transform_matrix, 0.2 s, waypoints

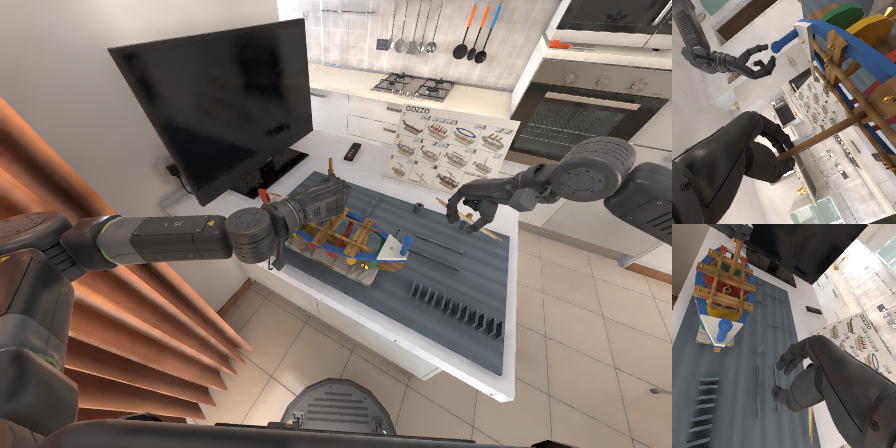R 435 -267 1115, 0 0 -100, 84 55 0, 24, tips 15 27 124, 24 66 125, 6 66 125, -10 40 66, -22 39 60. L 484 35 1171, 99 -6 -12, 6 100 -2, 8, tips 16 -35 124, 24 -58 125, 7 -58 125, -10 -43 56, -22 -42 51. Base. Head 3 47. Camera 71 3 1486, 68 3 -73, 5 -100 0
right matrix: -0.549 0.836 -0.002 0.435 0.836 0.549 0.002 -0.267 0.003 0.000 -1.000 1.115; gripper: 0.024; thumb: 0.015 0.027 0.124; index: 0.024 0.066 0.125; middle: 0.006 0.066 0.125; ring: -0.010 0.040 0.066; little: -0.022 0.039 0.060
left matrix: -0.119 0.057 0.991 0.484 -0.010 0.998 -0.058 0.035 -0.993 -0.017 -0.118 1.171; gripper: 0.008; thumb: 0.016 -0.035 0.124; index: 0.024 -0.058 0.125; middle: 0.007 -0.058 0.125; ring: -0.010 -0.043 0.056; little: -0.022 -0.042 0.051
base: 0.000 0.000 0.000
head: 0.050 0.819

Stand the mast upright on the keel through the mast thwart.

right matrix: -0.549 0.836 -0.002 0.435 0.836 0.549 0.002 -0.266 0.003 0.000 -1.000 1.115; gripper: 0.023; little: -0.021 0.039 0.060
left matrix: -0.111 0.057 0.992 0.483 -0.009 0.998 -0.058 0.035 -0.994 -0.015 -0.111 1.160; gripper: 0.000; thumb: 0.017 -0.043 0.122; index: 0.023 -0.053 0.124; middle: 0.006 -0.053 0.123; ring: -0.011 -0.042 0.056; little: -0.021 -0.041 0.051
head: 0.048 0.818
